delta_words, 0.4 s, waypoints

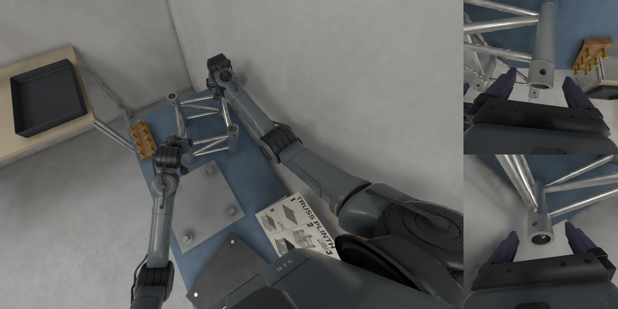R -52 631 596, -1 92 38, -100 0 -3, 94. L -227 632 304, -16 76 63, -97 -1 -24, 94. Base. Camera 1613, 0 93 36, 100 0 0

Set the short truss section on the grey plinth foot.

R down 22 away 9 tipaway 0 L left 3 down 18 away 14 tipaway 0
